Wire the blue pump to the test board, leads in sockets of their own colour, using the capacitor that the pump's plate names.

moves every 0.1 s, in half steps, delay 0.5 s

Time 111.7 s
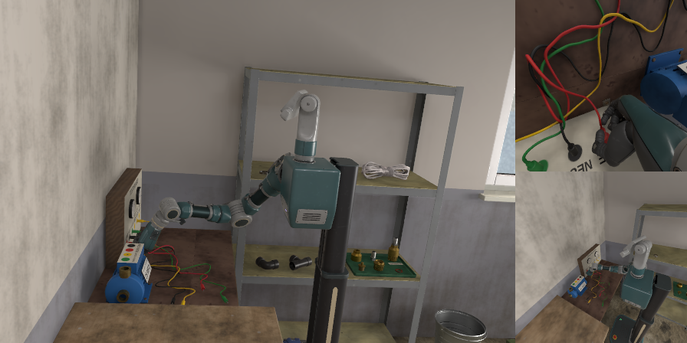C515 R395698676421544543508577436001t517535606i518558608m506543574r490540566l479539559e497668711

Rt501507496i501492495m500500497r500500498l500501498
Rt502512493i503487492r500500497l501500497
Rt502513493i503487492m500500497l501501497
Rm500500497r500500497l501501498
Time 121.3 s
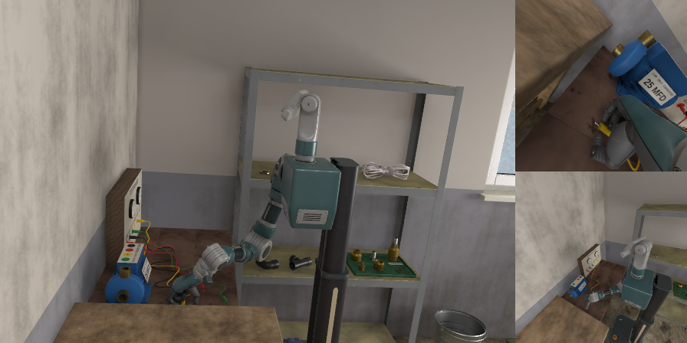C515 R456718600502600509400502497012t518528606i518566608m506543574r490540566l479539559e517686670

Rt500502500i501495500
Rt500503500i500499500
Rt500502498i500497498m500500499r500500499
Rt501507495i501492495m501500497r500500497l500500498
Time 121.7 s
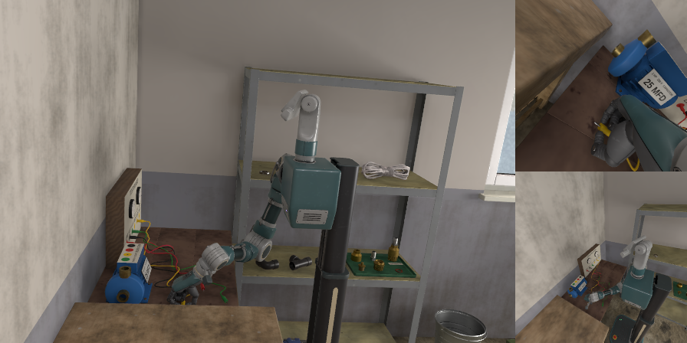C515 R456718600502600509400503497005t518532606i518561608m506543574r490540566l479539559e517686670

R502502499t501510493i502488493l501500497
Rt501510495m500500497r500500497
Rt501511495i502488494m500500497r500500497l501501497
Rm500500497
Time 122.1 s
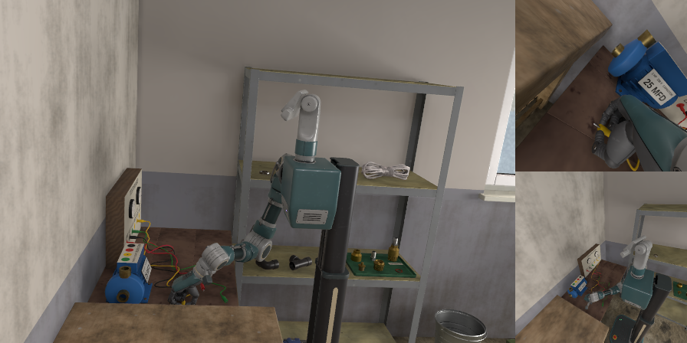C515 R456718600502600509400502497002t517534607i519558608m506543574r490540566l479539559e517686670

Rm500500497r500500497l500501498
Rm500500497r500500497l500500498
hold
R504500499m500500497r500501497l500501498
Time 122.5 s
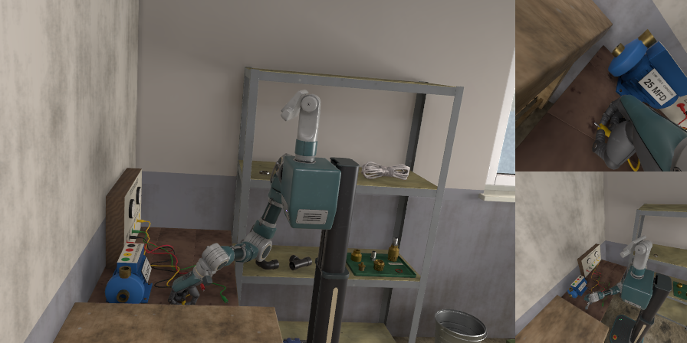C515 R456718600502600509400503497000t518535605i519557607m507543571r490540563l479539557e517686670

R506498498
R508494500
R510488499t502510495m500501498r500501499l500501499
R511486501
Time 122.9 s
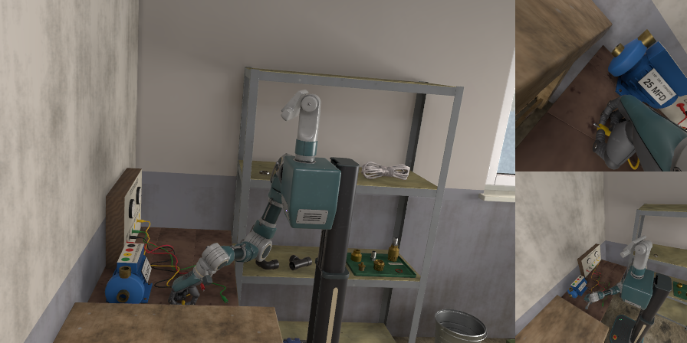C515 R456718601502600509400502497000t517535605i520557608m506543567r490540559l479540554e517686670

hold
Rm500501499r499501499
hold
hold
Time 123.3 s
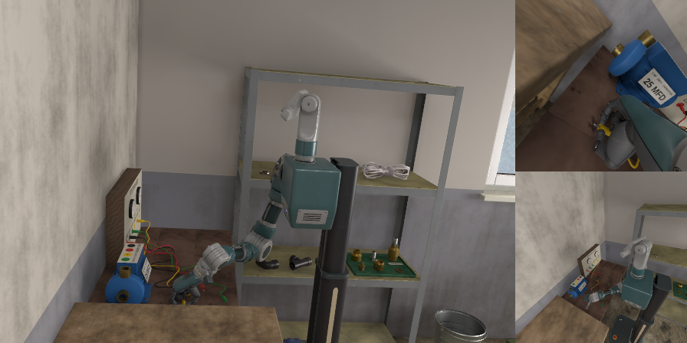C515 R457717601502600509400503497000t517535605i520557608m506543565r490541557l478541552e517687670

R512498498
R524496497
R539494497500494500500
R545492497500486500500
R555494494502474499500
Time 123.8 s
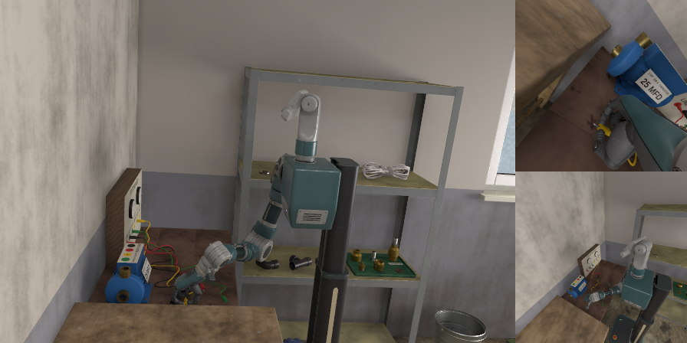C515 R458716601502600509400503497001t518535605i520557608m506545562r490542556l478542551e517687670

R560494490502466499500
R562496485500462500500
R562500483500460500500e504500534
R559502480500460500500e499498530
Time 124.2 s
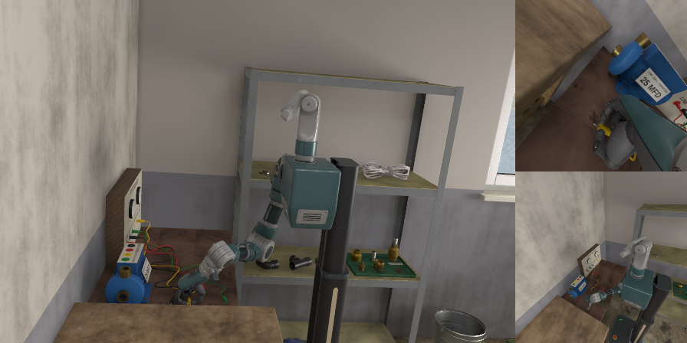C515 R463715600502600508400503495001t518535605i520557608m506545562r490542556l478542551e521688672

R556504477500462500500e499500523
R551506476500468500500t503510496i501488492r500501500e502500514
R546506478500476500500
R535504483499484498500
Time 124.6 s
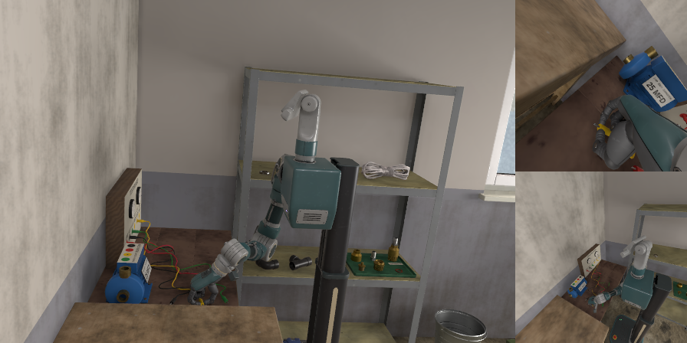C515 R475714598500600509404503471001t518535605i520557608m506545562r490542556l478542551e523688678

R525504486499488498500
R514502492
hold
hold
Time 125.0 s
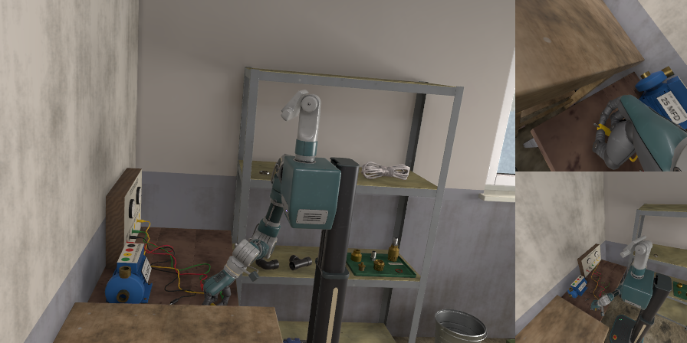C515 R486715594497600509415502448001t518535605i519556608m506545562r490543556l478542551e524688682

hold
R504500499500504500500
R508500500500508500500
R511502503500516500500
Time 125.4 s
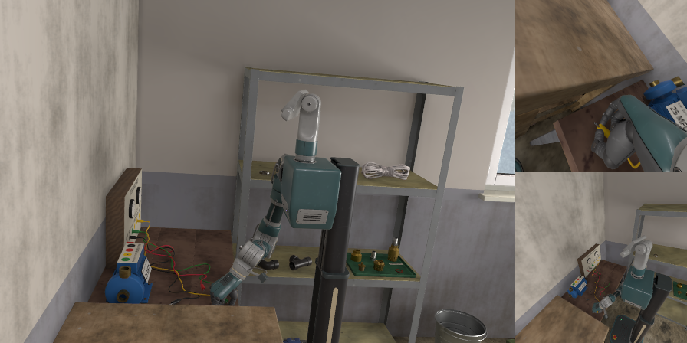C515 R490716592497600509419503442001t519535606i519556608m506545562r490543556l478542551e524688682

R513504502501522502500
R513506502501524502500
R511508501500522500500
R506508500500514500500
R504506499t500508497i502491495
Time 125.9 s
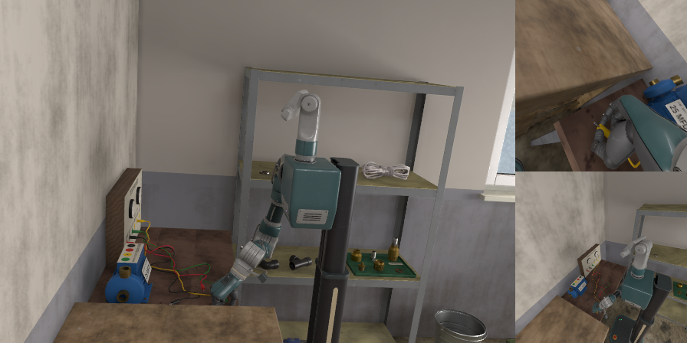C515 R491716592498600509417503445001t519535606i519556608m506545562r490543556l478542551e526689681

R502504499t500503499i501497498
Rt500499500i500501500
hold
Rt500498500i499502500
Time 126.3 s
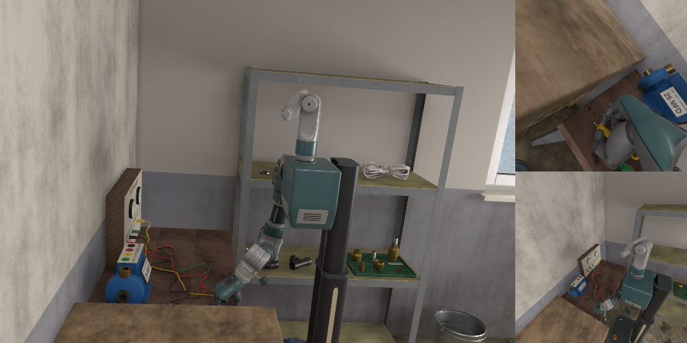C515 R493717593499600509409503459001t519535606i519556608m506545562r490543556l478542551e531690678

Rt501497501
Rt500494500i499507500m500499502r500499501l500499501
Rt499493501i499509500m500499506r500500503l500500503
Rt499496500i499509500r500499504l501498505
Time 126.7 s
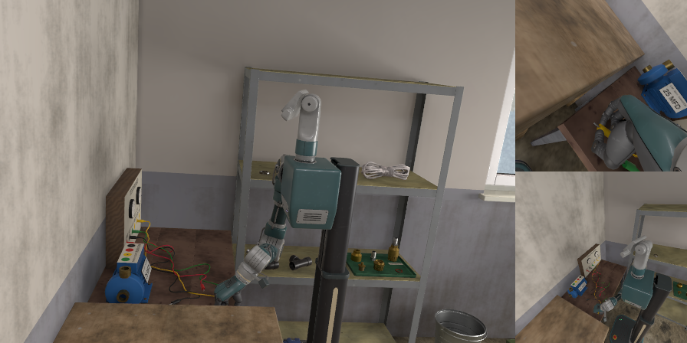C515 R493718593499600509408502460003t519534606i519558608m506545562r490543556l478542551e531690678

Rt499500500i499506500m500500506r500499503l500499503
Rm500500506r500497504l501497504
Rm500500505r500498504
R501498498l501499503
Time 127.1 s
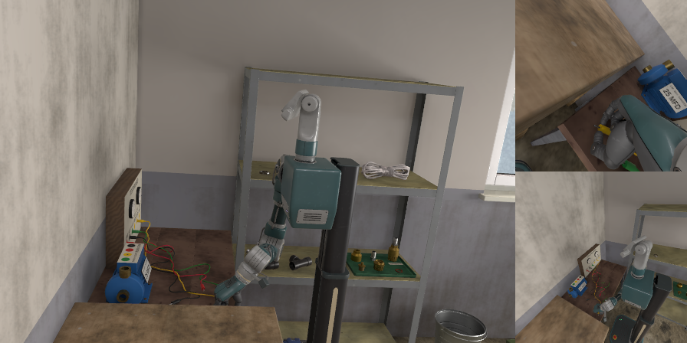C515 R493718593499600509408502460009t519529606i518562608m506544563r490542557l478541552e531690678

R498488499i500499500m500500502r500500502
R492476502500502500500i500498500r500500502
R483470507494512502500i500497500l500501501
R476474509490522501500
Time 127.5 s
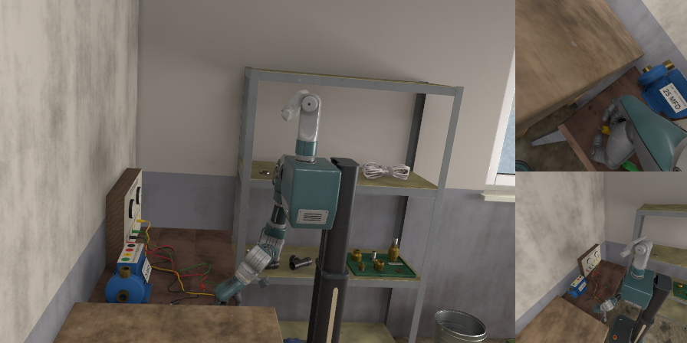C515 R493718593499600509408502460014t518527607i517569607m506544572r490540562l478539557e531690678

R468478512484532503500e504502501
R460480514480538504500i500499500
R451482519476544505500
R448486520474546504500
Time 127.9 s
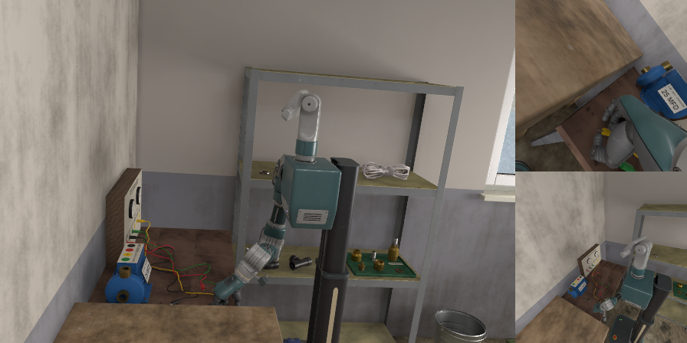C515 R492715593499600508408502461013t518528607i517568608m506544574r490540565l479539559e531690677

R445490519472548504500
R445494519474550504500
R445498517475550506500
R445502517475548506500e509500481
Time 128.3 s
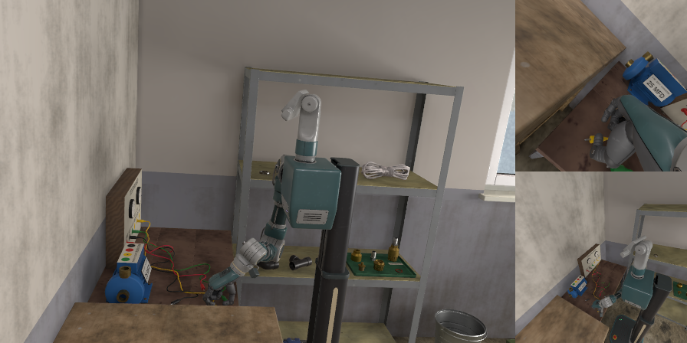C515 R484710596498600496401497484012t518528607i517566608m506544574r490540565l478539559e533690677

R442506516475548506500e506500479
R444508515474548504500e503498476
R451512511476544503500e485498486
R457514509480536504500e475498495
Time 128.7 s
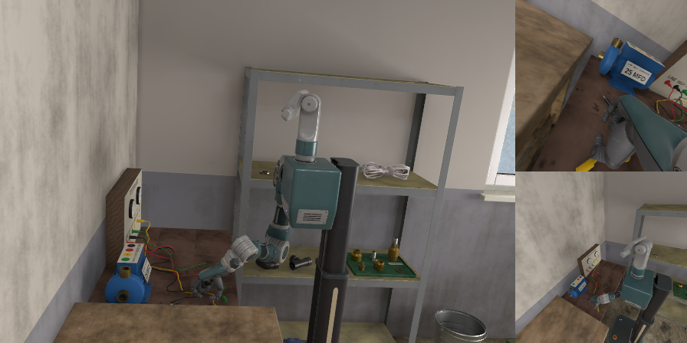C515 R472708599491597479402495520012t518528606i517566608m506544574r490540566l478539559e537691674

R464516507489526503500e468498504
R473514502492516502500e467496508
R485510500496508501500e475496508
hold
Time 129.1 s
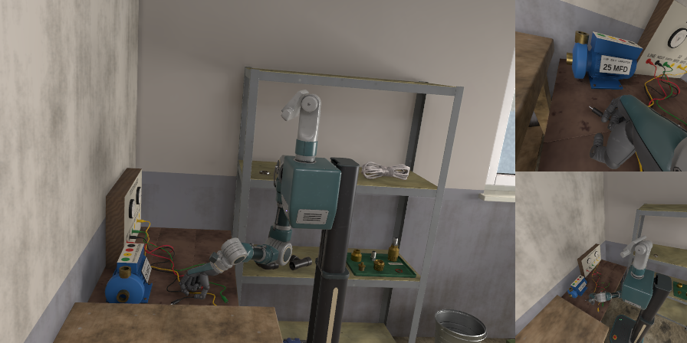C515 R459709602479592466415500552012t518528606i517566608m506544574r490540566l478539559e536690670

hold
hold
R500500500
R496502501500496500500
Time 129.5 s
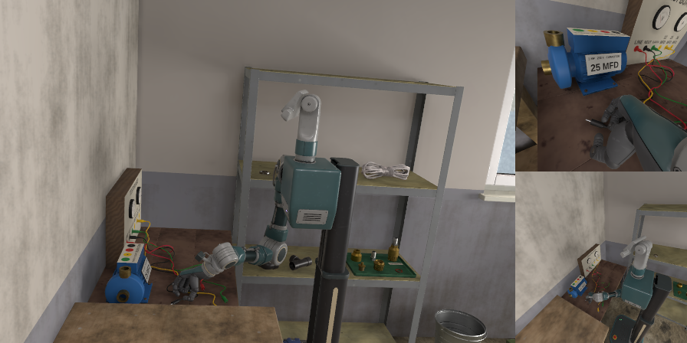C515 R452713603472588463425503566012t518528606i517566608m506544574r490540566l478539559e530690671

R493504504500494500500
R491506505501494502500
R491506505501496502500
R493506504500496500500
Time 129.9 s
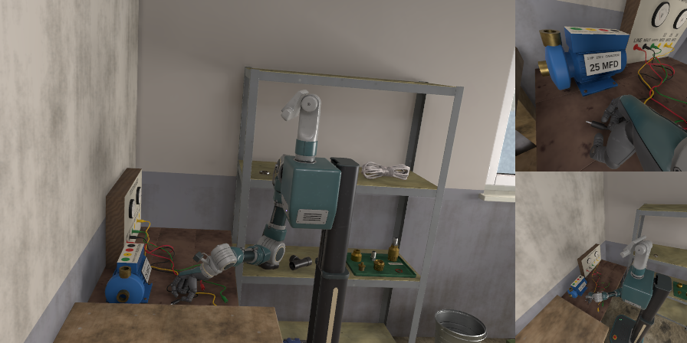C515 R452713603472588463425504566012t518528606i517566608m506544574r490540566l478539559e530690671

R498508501
R500510500
R501510498
R502508499
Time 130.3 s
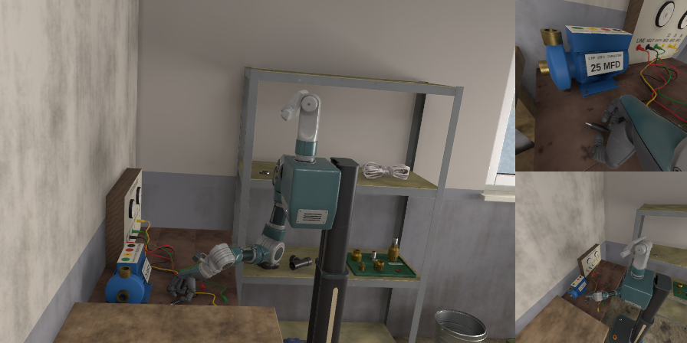C515 R450714604472588462423503563012t518528606i517566608m506544574r490540566l478539559e529690673

R504508499
R502510499
R502510499
R502508499
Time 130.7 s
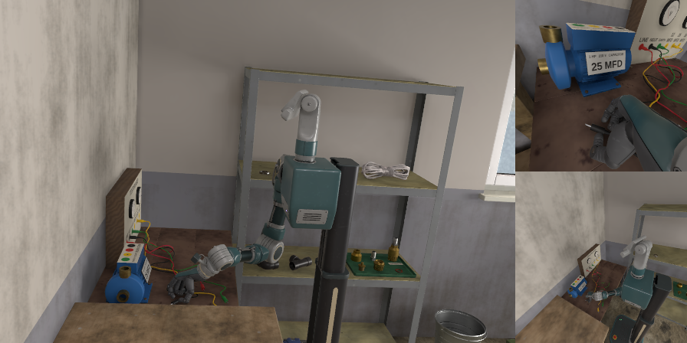C515 R449716604473588461422504562012t518528606i517566608m506544574r490540566l478539559e529690674

R502508499
R502510499
R502500499
R503498497t499500500
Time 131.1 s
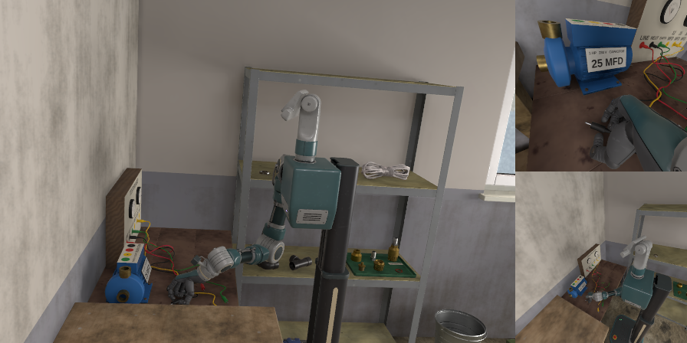C515 R449718604473588461422504562012t518528606i517566608m506544574r490540566l478539559e530690674

hold
Ri500501501
R502500499
hold
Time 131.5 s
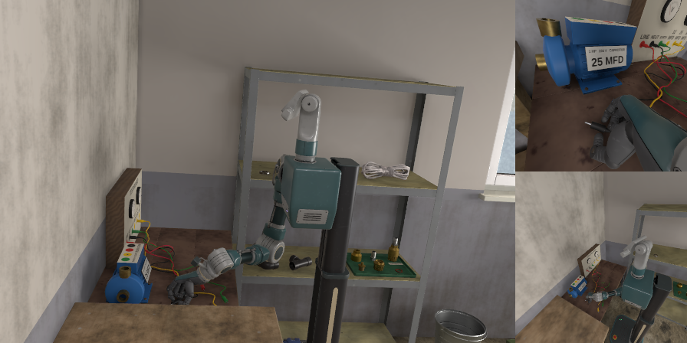C515 R449718605473588461422503562012t518528606i518566607m506544574r490540566l478539559e530690674

Rt500503500i500498501
Rt500505500i500495500
hold
Ri501495500
Ri501495500
Rt500501500i500495500
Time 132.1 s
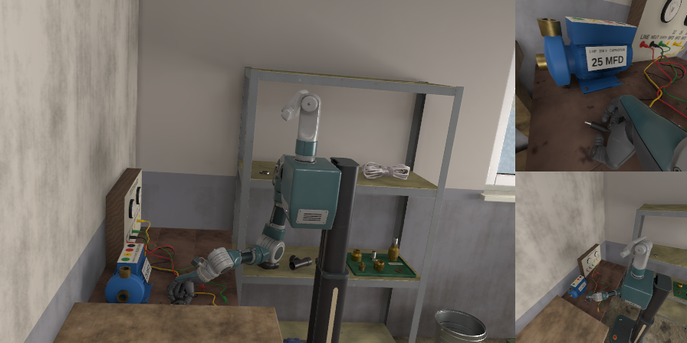C515 R449718604473588461422504562012t517528606i518566608m506544574r490540566l478539559e530690674

Rt500502500i500495500
Rt501500499i500499499
Rt501505497i501495497m500500498r500501498l501500498
Rt502510494i502491494m500500497r500500497
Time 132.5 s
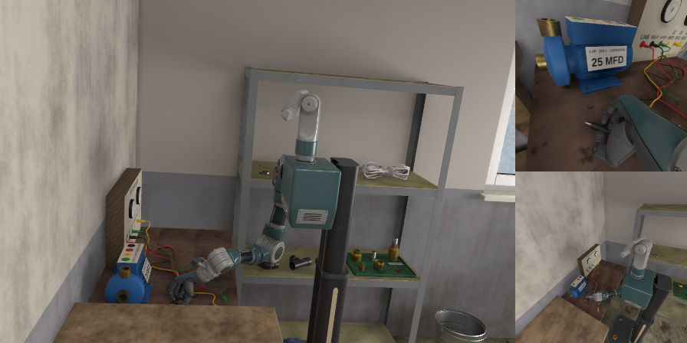C515 R449718605473588461422504562004t517533606i518560608m506544574r490540566l478539559e530690674

Rt501508496i502493496m500500497l501500497
Rt500504498i501495498m500500497r500500497
Rm500500497r500500497l501500498
Rm500500497l500500498
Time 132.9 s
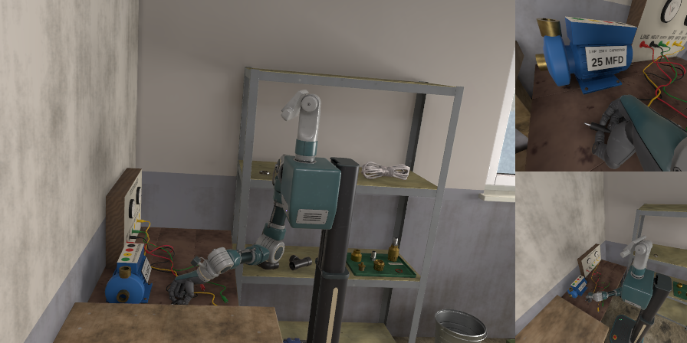C515 R449718604473588461422504562003t517533607i518558608m506544574r490540565l478539559e530690674

Rt500504498m500500497r500500497l500500498
hold
Rm500500497r500501497l500501498
R503494497
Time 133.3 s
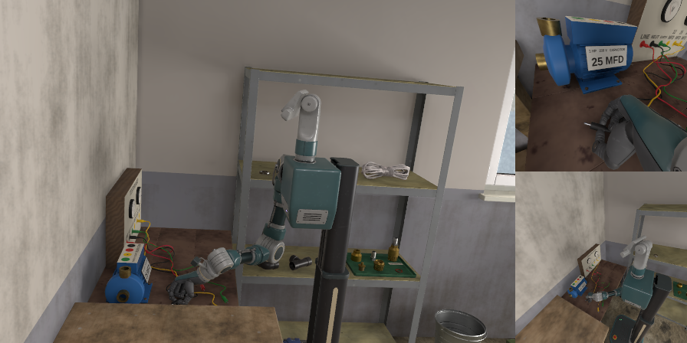C515 R449718604473588461422504562001t518534606i519557607m507544570r490540562l479539556e530690674

R505484496m500500497l500501498
R505472496
R505466496m500501498r500501499l500501498
R505476496
R503490497
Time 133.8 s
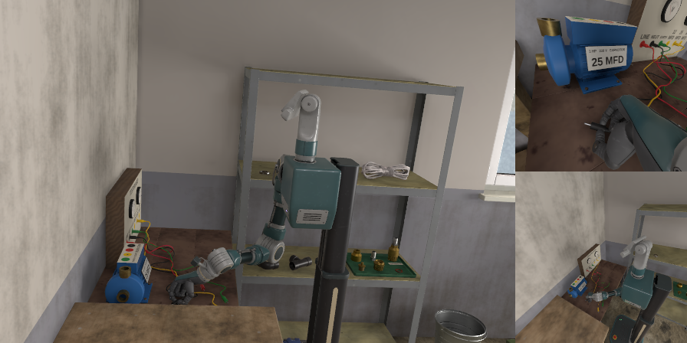C515 R449718604473588461422504562001t517534606i519557607m507544566r490540558l478540553e530690674

Rr499502499
hold
R504500499
R513500496500494500500
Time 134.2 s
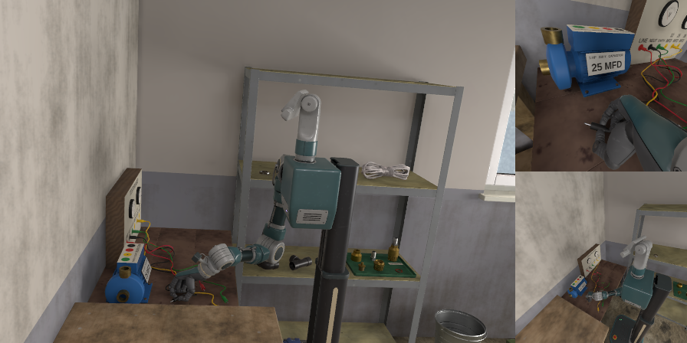C515 R450713604473588461422504562001t517534606i519557607m507544563r490541557l478541551e530690673

R527500492500490500500
R539500490502482499500
R548500487501474502500e513502536
R554504486500464500500e509500551
R554508486500458500500e503498558
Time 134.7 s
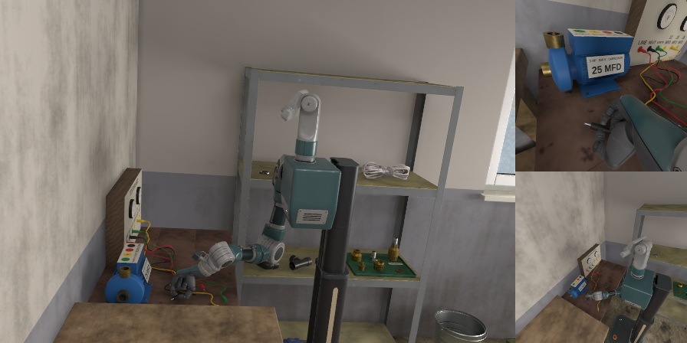C515 R451712603474588461421504561002t517534606i519557607m507545563r490543556l478542551e530690673

R550508487500452500500t501505498i501494497e496494562
R545510489500450500500t501504498e488490562
R534510490500454500500t501505498e481488556
R525512492500462500500t500506497i501493497e479488546
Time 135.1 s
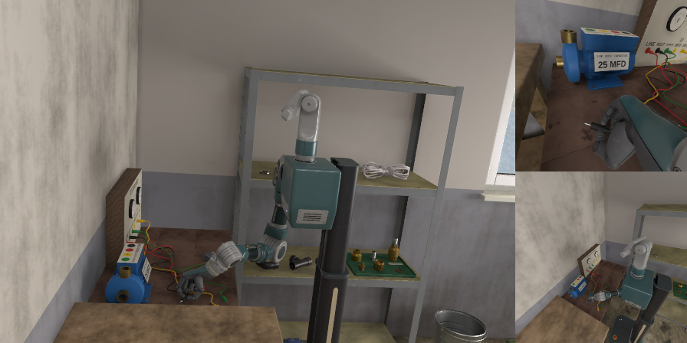C515 R460713601481588457411503546002t517534606i519557607m507545563r490543556l478542551e533690680

R519516494500474500500t500505498i501494498
R511516497500486500500t500503498i500496498
R507512496t500501499i500499499
Rt500499500i500500499
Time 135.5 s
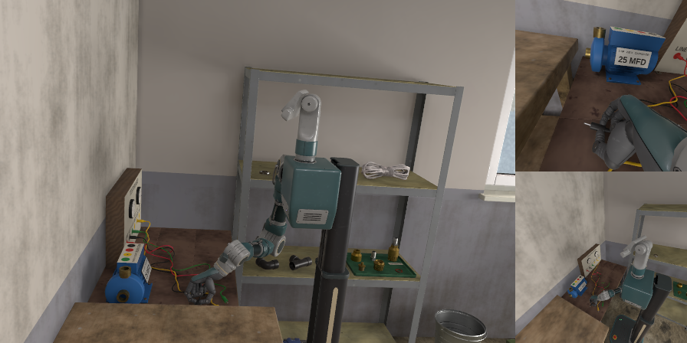C515 R470715599496588454401503515002t518534606i519557607m507545563r490543556l478542551e531688692

Ri500501499
Rt500497500i500501500
Rt501497500i500502500
Rt500494500i499507500m500500502r500499501l500499501
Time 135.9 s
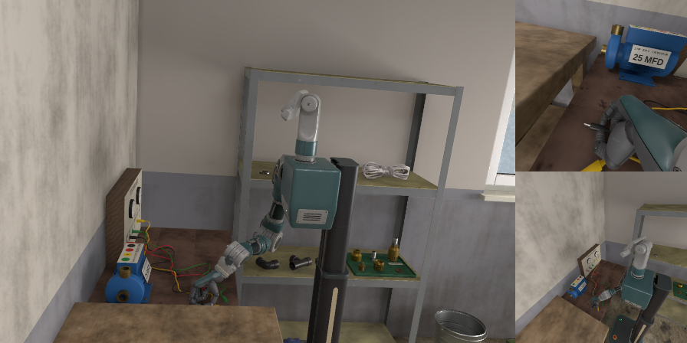C515 R472718598502588453400503502002t517534606i518557608m507545563r490543556l478542551e529687696

Rt500495501i499507500m500499505r500499502
Rt500498500m500500506r500498506l500499504
Rm500500506r500499504
Rm500500506l501499506
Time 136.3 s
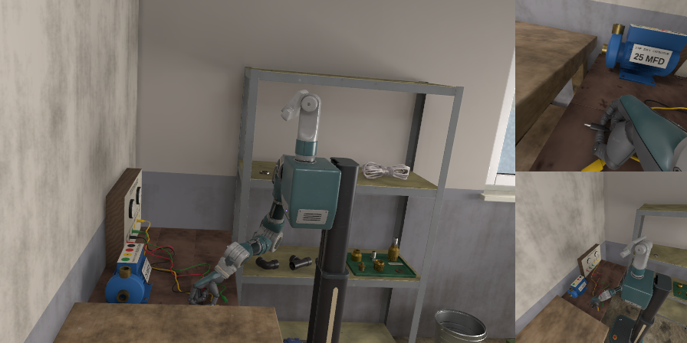C515 R472718598502588453400503502005t517532606i518559608m507545563r490543556l478542551e529687696

Rm500499505r501498503
R502498499r501498503l501499504
R504490499r500499503
R508482500500498500500
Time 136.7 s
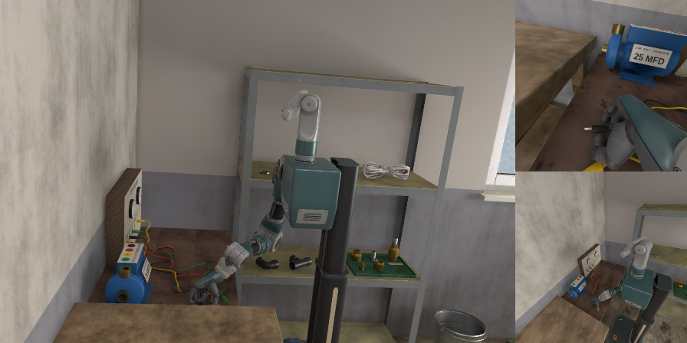C515 R472718598502588453400503502012t517528606i517566608m507544569r490541561l478540554e529687696

R517474501500486500500r500501501
R526474504500474500500r500501501
R535478506500460500500r500501502
R542486506500452500500e455470558
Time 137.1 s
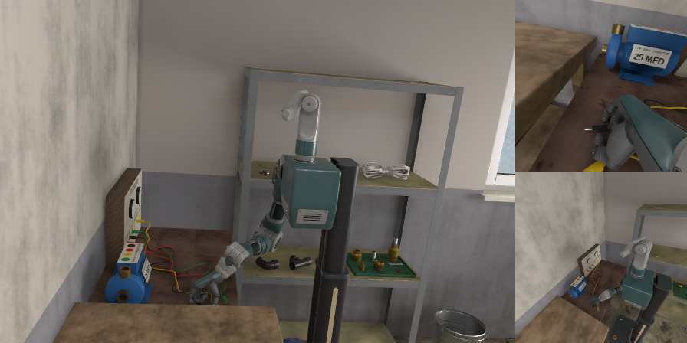C515 R473717598502588453400503502012t518528606i517566608m507543574r490539564l479539559e529687696

R542492506500446500500
R541498504500446500500
R536502502499452498500
R530504501499460498500
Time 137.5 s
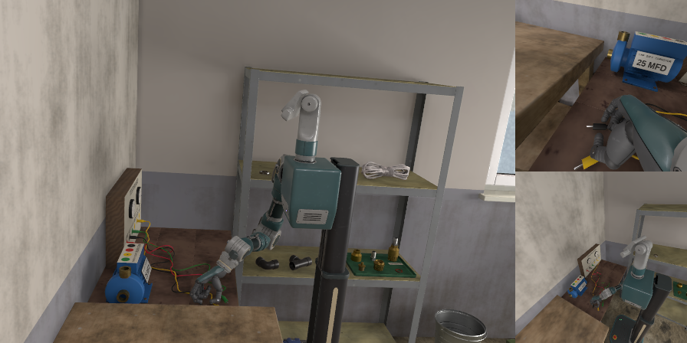C515 R478712599509588454401503485012t518528606i517566608m507543574r490540565l479539559e526685702

R520506502500470500500
R513508500500478500500
hold
R504502499500496500500
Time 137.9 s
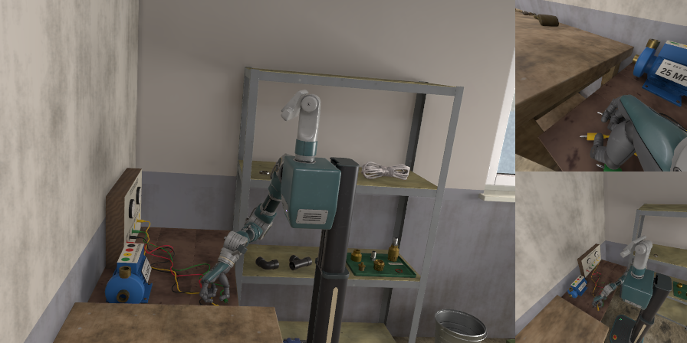C515 R486711601525588461413503451012t518528606i517566608m507543574r490540566l479539559e516678712

hold
hold
R490506495502504499500
R481512493501508498500
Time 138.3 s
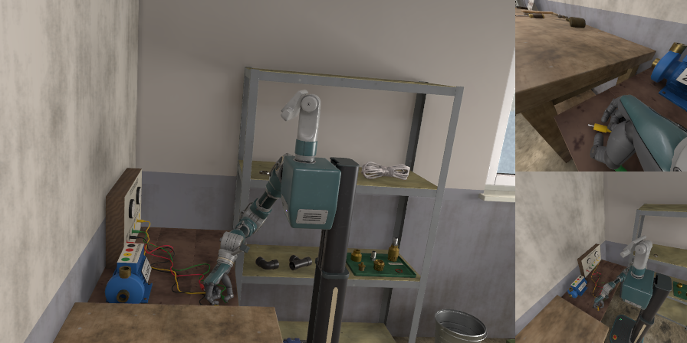C515 R489713601532588465422503437012t518528606i517566608m507543574r490540566l479539559e511675715

R486518494
R496520499500504500500
R502518499
R502514499
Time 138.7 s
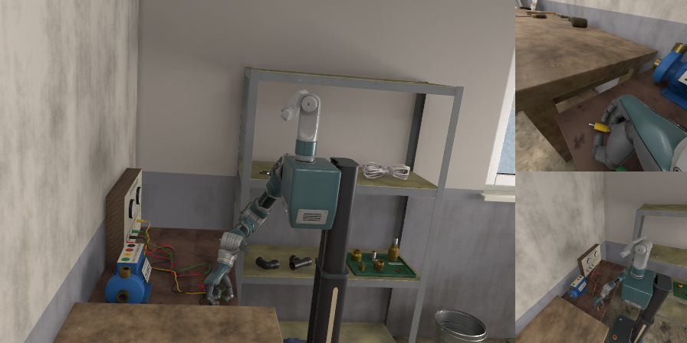C515 R489713601531588465422503437012t518528606i517566608m507543574r490540566l479539559e511675714

hold
hold
Rt500503500i500497500
Rt500505500i501495500
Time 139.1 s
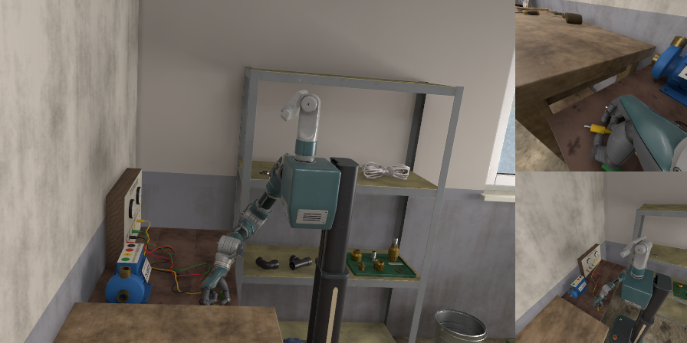C515 R487717601531588464420504440012t518528606i517566608m507543574r490540566l479539559e512676713

R502502499
Ri501495500
Ri500495500
Rt500501500
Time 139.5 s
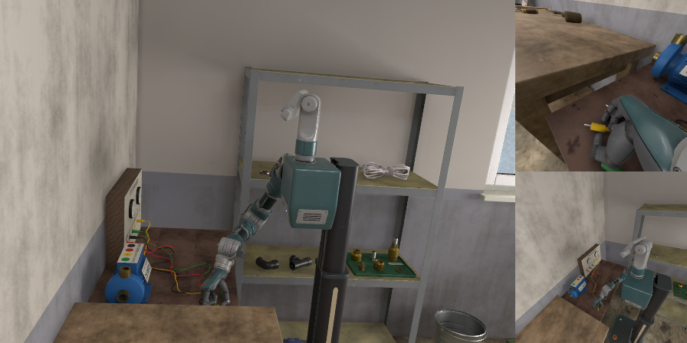C515 R487718601531588464420504440011t518528606i517566608m507543574r490540566l479539559e512676713

Rt500502500
Rt500501499i500497499
Rt501507497i502493497m500500497r500500497l500500498
Rt501511494i502488494l501500497
